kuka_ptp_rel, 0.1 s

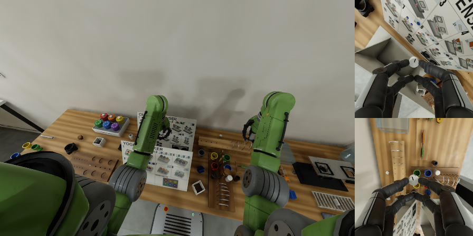R joints 16 -8 88 37 108 161 -89, 501 -317 316, -1 0 -100, -100 -3 1, 17, tips 18 -17 147, 18 17 146, -18 7 143, -18 -8 144. L joints -6 -27 92 49 118 150 -105, 465 159 270, 0 0 -100, 66 -75 0, 17, tips 18 16 146, 18 -17 146, -18 -6 143, -18 8 143. Torso joints 816. Base. Camera 110 11 878, 63 10 -77, 16 -99 0

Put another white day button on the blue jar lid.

R: PTP_REL {A1 -0.99, A2 1.24, A3 -0.76, A4 -0.63, A5 0.17, A6 -0.06, A7 0.14}
R: GRIP(2.2)
L: PTP_REL {A1 -0.03, A2 -0.05, A3 0.03, A4 0.03, A5 -0.02, A6 0.02, A7 0.01}
L: GRIP(2.7)
